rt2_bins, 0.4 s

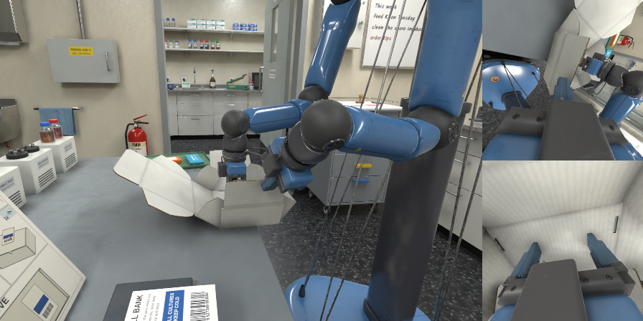R 460 -6 795, 0 0 -100, 4 -100 0, 93. L 411 188 920, 18 -68 -71, 17 -68 71, 0. Base. Camera 562 739 1152, -15 -94 -30, -99 15 2

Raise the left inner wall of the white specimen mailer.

0 128 128 128 128 128 128 0 136 134 152 136 131 128 255 128 128 128
